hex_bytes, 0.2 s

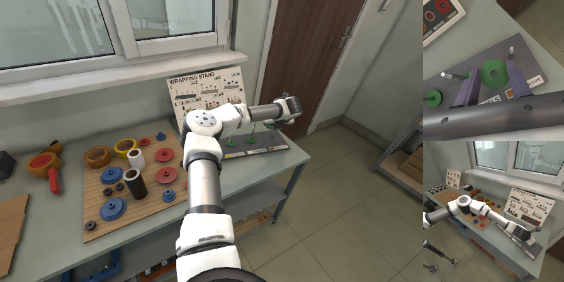R 277 520 689, 4 77 64, 100 -1 -5, 40. Base. Camera 657, 0 67 74, 100 0 0

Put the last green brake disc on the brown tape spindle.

9129128E57A6814856AED800800800
